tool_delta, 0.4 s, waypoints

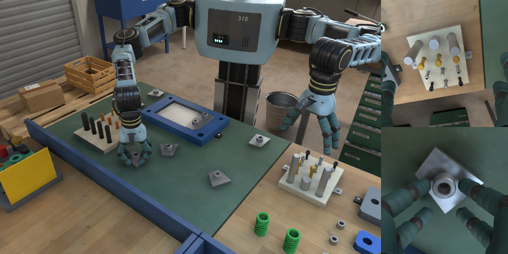R -172 660 768, 0 100 0, 99 0 12, 27, tips 19 -21 131, 19 22 131, -19 21 131, -19 -22 131. L 314 484 659, 0 100 0, -63 0 78, 112, tips 19 66 131, 19 -66 131, -19 -66 131, -19 66 131. Base. Camera 1570, 0 57 82, 100 -1 0

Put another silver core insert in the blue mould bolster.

R499501500500500500490t500503500i500493500m500495500r500507500 L500500500500500500477t500483500i500515500m500515500r500485500 B500500500
